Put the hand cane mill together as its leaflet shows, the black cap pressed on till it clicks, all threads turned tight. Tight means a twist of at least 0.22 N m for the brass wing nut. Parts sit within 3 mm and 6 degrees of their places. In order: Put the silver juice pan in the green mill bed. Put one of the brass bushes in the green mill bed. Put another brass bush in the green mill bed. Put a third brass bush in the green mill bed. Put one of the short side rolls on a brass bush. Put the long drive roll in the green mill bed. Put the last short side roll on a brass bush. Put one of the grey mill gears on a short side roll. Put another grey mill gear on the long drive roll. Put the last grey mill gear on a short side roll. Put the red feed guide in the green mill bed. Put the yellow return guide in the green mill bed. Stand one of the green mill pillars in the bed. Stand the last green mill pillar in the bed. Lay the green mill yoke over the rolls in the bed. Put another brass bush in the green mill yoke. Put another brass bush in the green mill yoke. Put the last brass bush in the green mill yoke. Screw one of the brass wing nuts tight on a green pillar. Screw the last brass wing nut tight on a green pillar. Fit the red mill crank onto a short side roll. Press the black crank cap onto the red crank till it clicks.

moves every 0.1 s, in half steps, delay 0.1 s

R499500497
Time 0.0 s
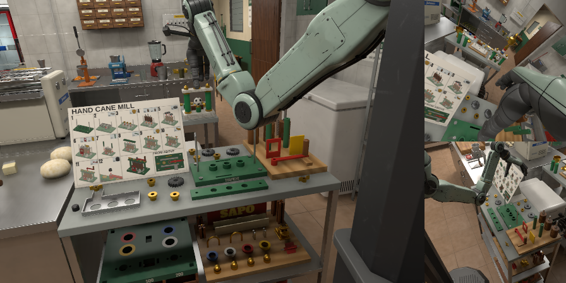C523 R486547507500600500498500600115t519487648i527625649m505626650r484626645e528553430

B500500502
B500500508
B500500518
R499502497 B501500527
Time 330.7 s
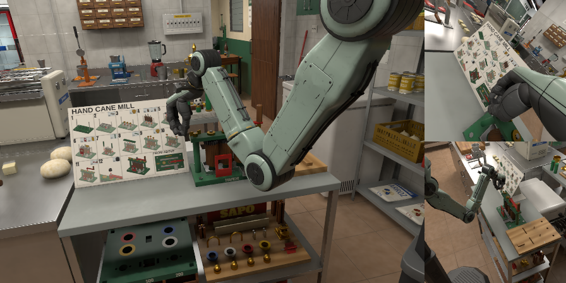C523 R474582479499600500434499575010t519541648i531570650m507571649r486552568e534585409

R594476540498512499500
R594476540499512497500
R587478536501512498500t503529489i497484494m500487494
R580482534501512498500
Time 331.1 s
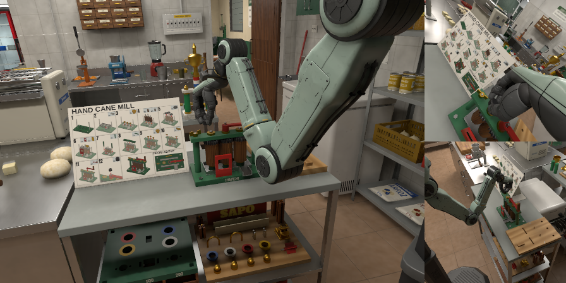C523 R495576488499600499441500581010t519541648i531570650m507571649r486552568e541584415

R559490525501508498500
R535502515500504500500
R517510507
R503512502499502497500
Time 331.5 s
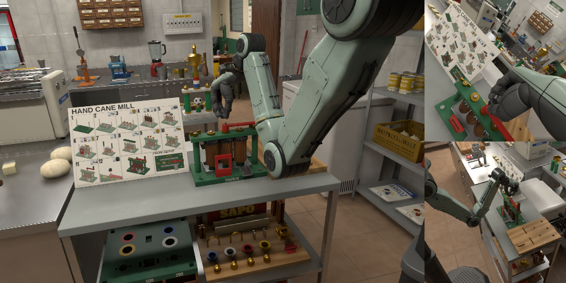C523 R508574493499600500446500584010t519541648i532570650m508571649r486552568e546583418

R498510499
hold
hold
hold
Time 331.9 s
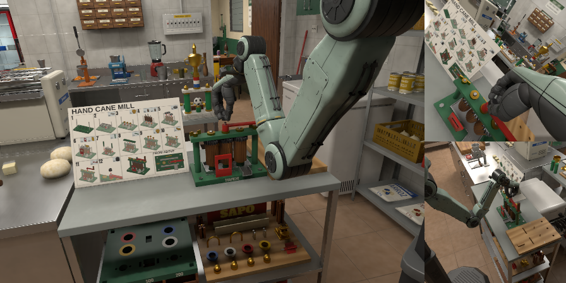C523 R509576493500600499447500585010t519541648i532570650m508571649r486552568e546584417

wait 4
R501502498502500501500
R503504499502500504500
R503504499
R503504499501500503500
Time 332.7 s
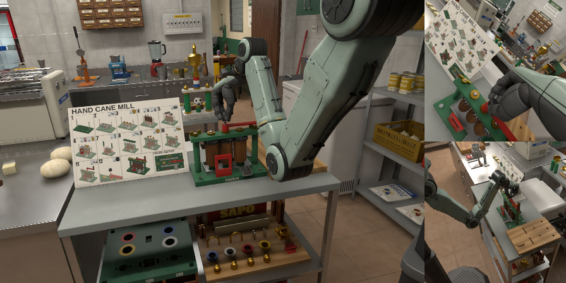C523 R509577493499600500447499585010t519541648i532570650m508571649r486552568e547584416

R500506500501500503500
R500508500501500503500
R500510500
R500510500
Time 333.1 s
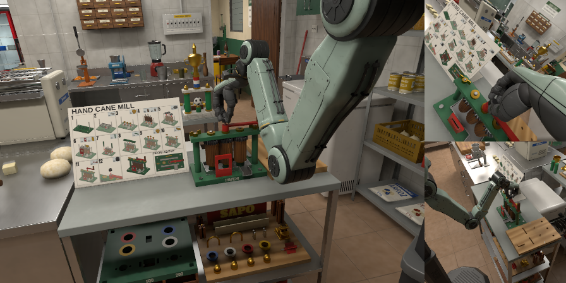C523 R509579493497600501447497585010t519541648i532570650m508571649r486552568e548585414

R500510500
R500510500
R500506500
R500502500i496484493
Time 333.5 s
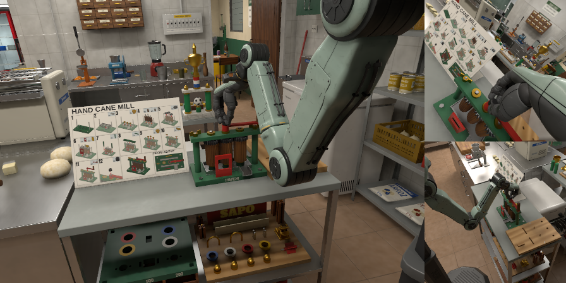C523 R509581493497600501447497585010t519541648i532570650m508571649r486552568e548586413

hold
hold
R500510500
R500520500
